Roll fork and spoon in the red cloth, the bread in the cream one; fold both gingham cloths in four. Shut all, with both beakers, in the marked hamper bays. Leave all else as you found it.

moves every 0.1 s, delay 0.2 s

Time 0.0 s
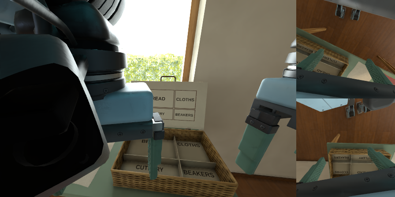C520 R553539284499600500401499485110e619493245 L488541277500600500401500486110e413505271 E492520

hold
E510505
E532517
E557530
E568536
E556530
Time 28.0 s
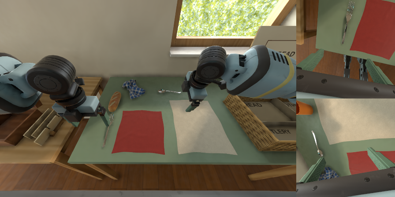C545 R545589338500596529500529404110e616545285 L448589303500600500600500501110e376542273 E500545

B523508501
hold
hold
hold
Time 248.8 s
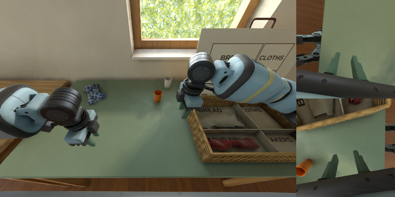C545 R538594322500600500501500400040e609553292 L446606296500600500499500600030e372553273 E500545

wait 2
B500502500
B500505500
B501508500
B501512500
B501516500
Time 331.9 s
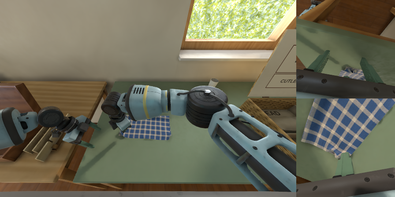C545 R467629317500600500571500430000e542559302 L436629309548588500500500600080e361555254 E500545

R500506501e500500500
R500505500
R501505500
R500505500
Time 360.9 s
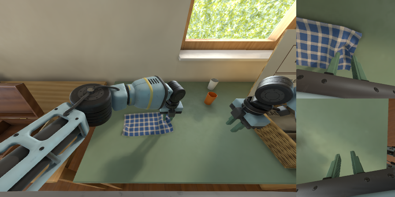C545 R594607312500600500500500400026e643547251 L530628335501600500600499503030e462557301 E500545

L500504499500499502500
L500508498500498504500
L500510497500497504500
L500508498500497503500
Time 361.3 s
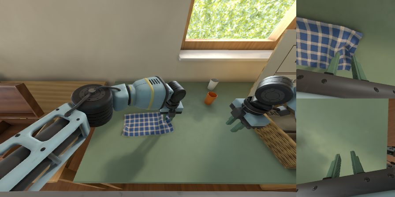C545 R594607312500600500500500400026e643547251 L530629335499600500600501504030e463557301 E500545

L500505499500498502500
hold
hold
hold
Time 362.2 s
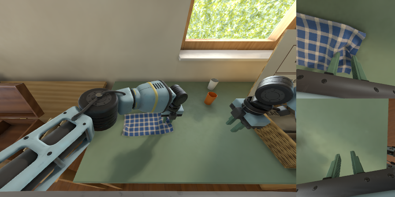C545 R594607312500600500500500400026e643547251 L530633334495600500600505507030e466560299 E500545

L499504501
L499502501
L500501500
hold
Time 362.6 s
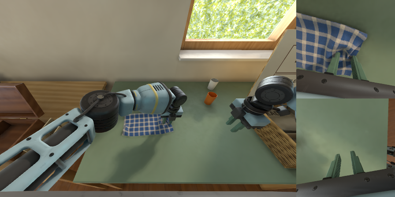C545 R594607312500600500500500400026e643547251 L530635334495600500600505507030e467561299 E500545

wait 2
L500502500
L500503500
L500504500
L499504500500500500493
hold
L499504500
hold
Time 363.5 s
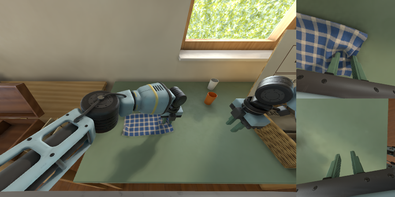C545 R594607312500600500500500400026e643547251 L531635334495600500600505507023e467562299 E500545

L499504500500500501493
hold
L499503500
hold
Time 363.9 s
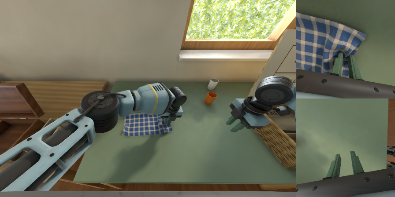C545 R594607312500600500500500400026e643547251 L531635334495600500600505507016e467562299 E500545

L499504500500500500494
hold
L498503500500500501497
hold
L499504500500500501495
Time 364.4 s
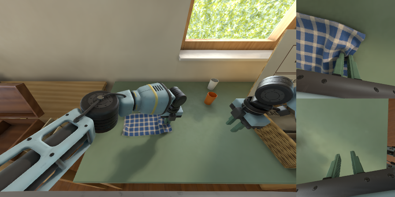C545 R594607312500600500500500400026e643547251 L531635334496600500600504507010e467562299 E500545

hold
hold
hold
hold
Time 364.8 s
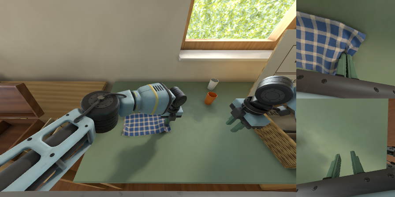C545 R594607312500600500500500400026e643547251 L530635334495600500600505507002e467562299 E500545

hold
L499502500
L498499500
L498496500
L497493500
L497492500
L498491500
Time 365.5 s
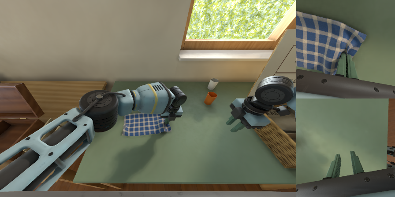C545 R594607312500600500500500400026e643547251 L530634334495600500600505507002e466561299 E500545

L498491500
L498492500
L498494500
L498495500
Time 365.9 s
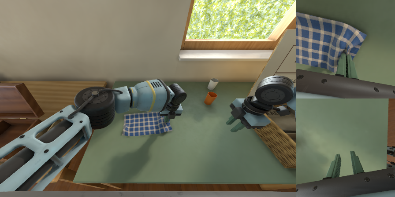C545 R594607312500600500500500400026e643547251 L529630334495600500600505507002e464559300 E500545

hold
hold
hold
L501502500500500499500
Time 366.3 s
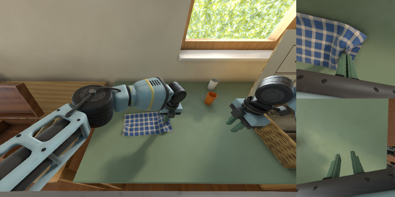C545 R594607312500600500500500400026e643547251 L528629334495600500600505507002e463558301 E500545

L502503500
L502505499500500499500
L502507499500500498500
L502508500500500498500
L503507500500500498500
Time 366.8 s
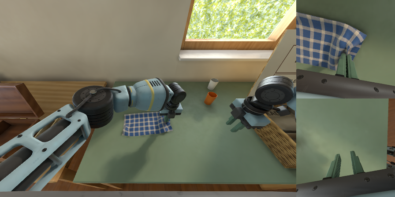C545 R594607312500600500500500400026e643547251 L529630334496600500600504507002e463559301 E500545

L503507499500500498500
L503507499
L502505500500500499500
L502504500500500499500
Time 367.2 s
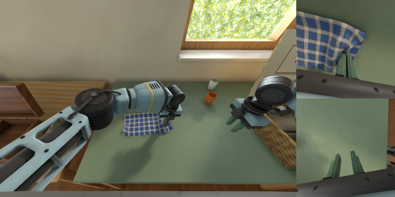C545 R594607312500600500500500400026e643547251 L530633334498600500600502507002e463561300 E500545

hold
hold
hold
L503501500500501500511
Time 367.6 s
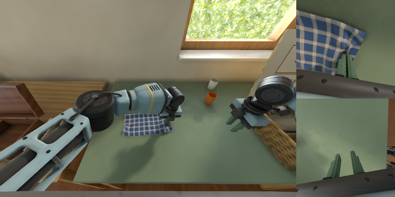C545 R594607312500600500500500400026e643547251 L531635334500600500600500507002e463562300 E500545

L506501500500501500518
L506501499
L505500500500500500510
L504500500
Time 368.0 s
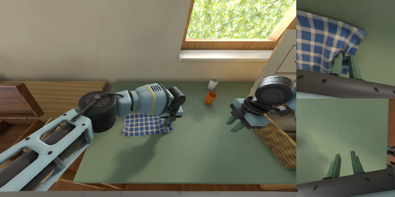C545 R594607312500600500500500400026e643547251 L532635334500600500600500507020e465563300 E500545

L504500500500500500507
L504500500
L504500500
hold
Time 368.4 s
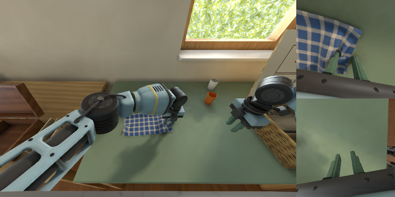C545 R594607312500600500500500400026e643547251 L534635334500600500600500507034e467563299 E500545

hold
hold
R498501501500497500514 L500493501
R497501502500494500500 L499486501
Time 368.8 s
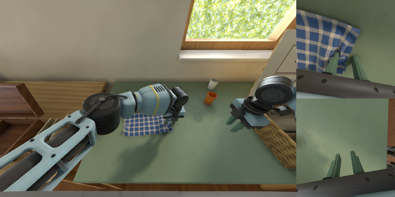C545 R594607312500600500500500400026e643547251 L535635333500600500600500507034e468563298 E500545

R495502504500491500500 L499478501e494485504
R493502505500489500500 L497476500500499500506e492483505
R492502505500488500500 L490481499e484486507
R493502505500487500500e496496509 L482491497e476492508
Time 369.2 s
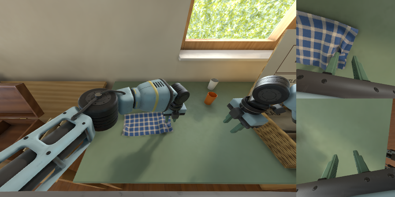C545 R593607313500600500510500401040e642547253 L534628334500600500600500507034e467560299 E500545

R493503505500487500500 L476498496499501500500e471495508
R492502505500488500500 L473500496
R492503504500488500500 L472502496500501500500
R492502505500488500500 L473502496500501500500
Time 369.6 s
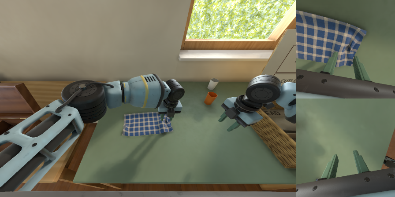C545 R590608315500600500529500404040e640546256 L526624332500600500600500507040e458555303 E500545

R492503504500488500500 L473503495
R492503504500488500500 L472503495499501500500
R492504504500488500500 L472502496500502500500
R491504504500488500500 L472502496e472496500
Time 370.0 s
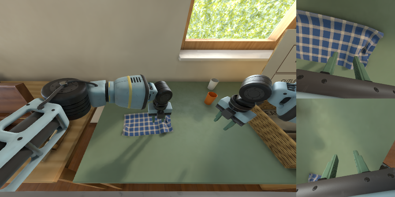C545 R586609317500600499546500411040e639546260 L514625330500600500600500505040e444555305 E500545

R491503503500488500500 L473502495e474495499
R491503503500487500500 L472502495499501500500e473497498
R492504503500487500500 L472502495e473498497
R491504504500488500500 L472502496500501500500
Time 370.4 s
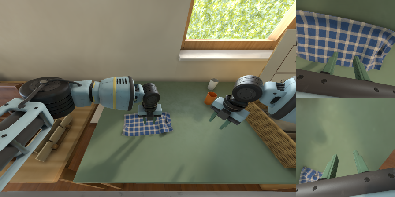C545 R583611319500600499559499420040e637547264 L504626329501600501600499504040e432554305 E500545

R491503504501488500500 L473502496500501500500
R491504504501488500500 L473502496
R491504503500488500500 L473502495500501500500
R492503503500488500500 L473502495
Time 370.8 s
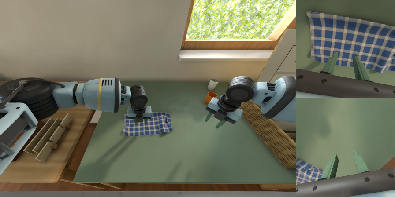C545 R578613320501600500575500434040e635547267 L490627327501600500600499502040e420553303 E500545

R493502503500490500500 L477502497499501501500
R495502503500493500500 L483501498499501501500
R498501501500496500500 L491501498
R499501500
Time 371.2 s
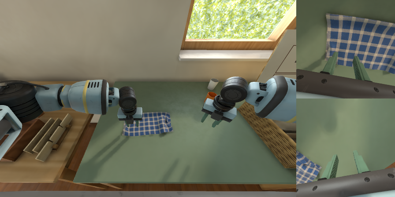C545 R575614321501600500584499446040e633548270 L481628325501600500600499501040e410553300 E500545

hold
R500500500
L501500500500500500540
L504500501500499500540
L508500502500499500540e507497503
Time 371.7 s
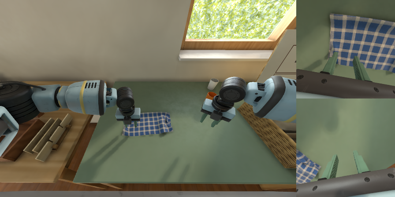C545 R574614322501600500586499449040e632548271 L478628325500600500600500500040e408553299 E500545

L512500502500499500540
L515500503500498500531
L516501503500498500500
L516501503500498500500
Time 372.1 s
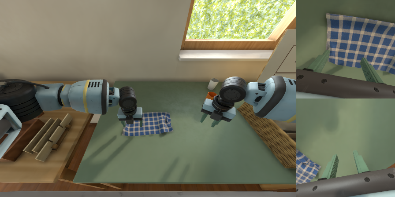C545 R575614322501600500586499449040e632548271 L480628325500600500600500501081e411552300 E500545

L515501502501498500500
L516501503501498500500
L516501503500498500500
L516501503500498500500
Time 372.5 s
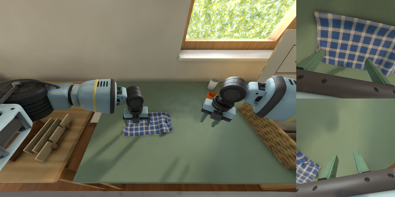C545 R575614322501600500586499449040e632548271 L488628326500600500600500505105e417554302 E500545

L515501503500498500500
L514503502500498500500
L509508501
L503513500e505504500
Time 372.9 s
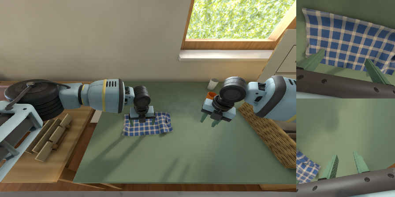C545 R575614322501600500586499449040e632548271 L495629328500600500600500508105e424555304 E500545

L500513500
L499509500
L500505500
hold
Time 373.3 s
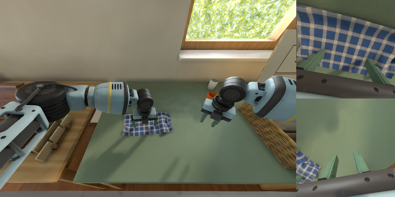C545 R575614322501600500586500449040e632548271 L497633328500600500600500509105e427557304 E500545

hold
L500500500
hold
L500501500
L500502500
hold
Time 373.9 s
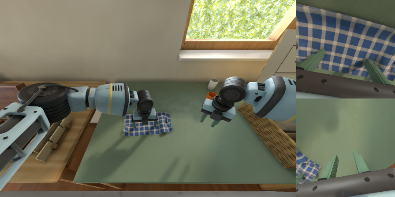C545 R575614322501600500586499449040e632548271 L497635328500600500600500509105e427558304 E500545

L500501500
L500502500
hold
L500502496
L500502492
L500502488
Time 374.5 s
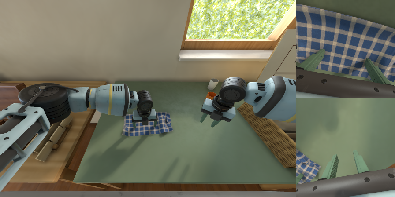C545 R575614322501600500586499449040e632548271 L497635328500600500600500509105e427558304 E500545

L500502486500501500500
L500502484
L500502483
L500501484
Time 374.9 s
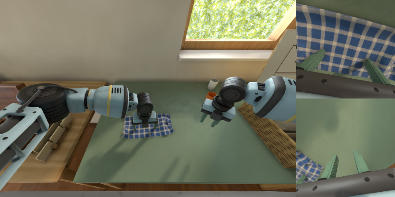C545 R575614322501600500586499449040e632548271 L497635324501600500600499508105e426558304 E500545

L500501484499501500500
L500502484
L500502484500501500500
L500502484
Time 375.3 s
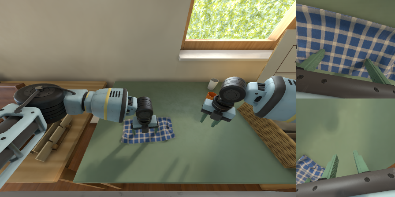C545 R575614322501600500586499449040e632548271 L498635317501600500600499507105e424558303 E500545

L500501484
L500501484
L500502484500501500500
L500502484
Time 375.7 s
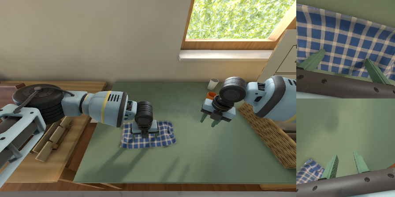C545 R575614322501600500586499449040e632548271 L498635311500600500600499506105e423559303 E500545

L500501483499501500500
L501501484
L501502484
L500502484500501500500
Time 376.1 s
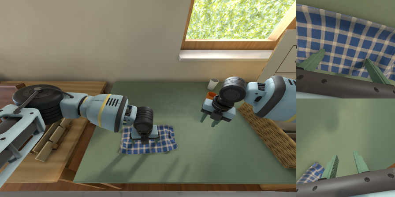C545 R575614322501600500586499449040e632548271 L498635304500600500600500505105e423559303 E500545

L500501484
L500501484
L501502484
L501501484500501500500
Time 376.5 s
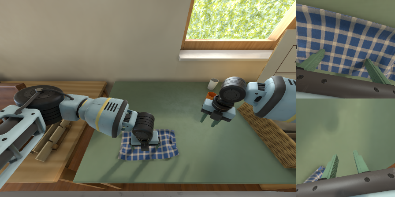C545 R575614322501600500586499449040e632548271 L498635299500600500600500504105e423560303 E500545

L501501484
L501501484499501500500
L501502484499501500500
L500501484
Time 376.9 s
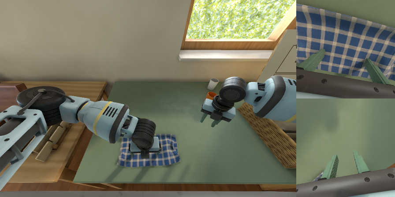C545 R575614322501600500586499449040e632548271 L498635292500600501600500503105e424561303 E500545

L500501484500501500500
L500501485
L501501484
L501501484499501500500
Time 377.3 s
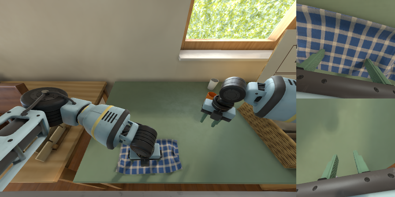C545 R575614322501600500586499449040e632548271 L499635285500600500600500502105e426562303 E500545

L501501485
L500501487500501500500
L500501490
hold
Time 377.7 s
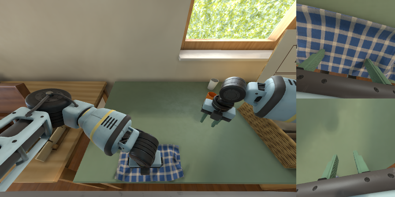C545 R575614322501600500586499449040e632548271 L499635278500600500600500501105e427563303 E500545

L500501498
hold
hold
hold
L500501498
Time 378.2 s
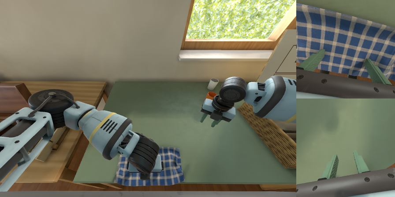C545 R575614322501600500586499449040e632548271 L499635275500600500600500500105e428564303 E500545

L500501496
L500501495
L500501494
L500501493500501500500
L501501493
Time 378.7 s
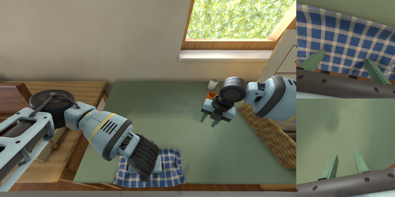C545 R575614322501600500586499449040e632548271 L499635274500600500600500500105e429564303 E500545

L501501493
L500501493
L500501493499501500500
L500501494
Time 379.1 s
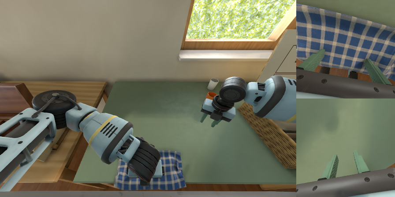C545 R575614322501600500586499449040e632548271 L499635271500600500600500499105e430565303 E500545

L501501495
L501501496
L500501497
hold
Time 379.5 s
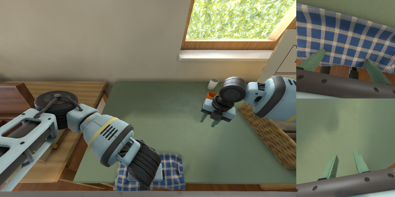C545 R575614322501600500586499449040e632548271 L499635269500600500600500499105e431565303 E500545

hold
hold
hold
hold
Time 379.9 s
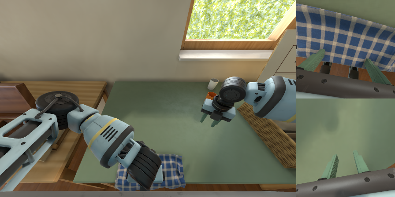C545 R575614322501600500586499449040e632548271 L499635268500600500600500498105e431566303 E500545

hold
hold
hold
hold
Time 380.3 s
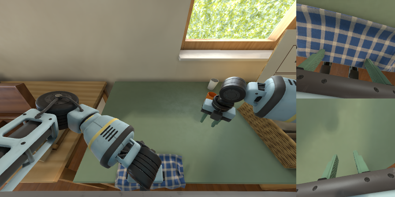C545 R575614322501600500586499449040e632548271 L499635268500600500600500498105e431566303 E500545

hold
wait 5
L500492500
L500482501500500501490
L499474504500499500460
